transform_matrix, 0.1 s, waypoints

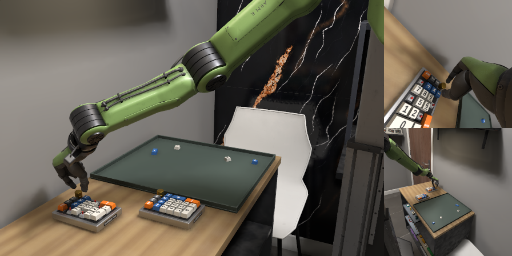R 353 -652 62, -33 -3 -94, 15 -99 -3, 10, tips 15 29 124, 15 65 125, 7 44 74, -10 40 66. Base. Camera 886 102 500, -76 -57 -31, -60 80 1
matrix: 0.931 0.155 -0.331 0.353 0.155 -0.988 -0.025 -0.652 -0.331 -0.028 -0.943 0.062; gripper: 0.010; thumb: 0.015 0.029 0.124; index: 0.015 0.065 0.125; middle: 0.007 0.044 0.074; ring: -0.010 0.040 0.066
base: 0.000 0.000 0.000

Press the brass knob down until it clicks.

matrix: 0.902 0.141 -0.407 0.353 0.171 -0.984 0.040 -0.642 -0.395 -0.106 -0.912 0.065; gripper: 0.007; thumb: 0.015 0.034 0.123; index: 0.015 0.061 0.124; middle: 0.006 0.044 0.073; ring: -0.010 0.040 0.065
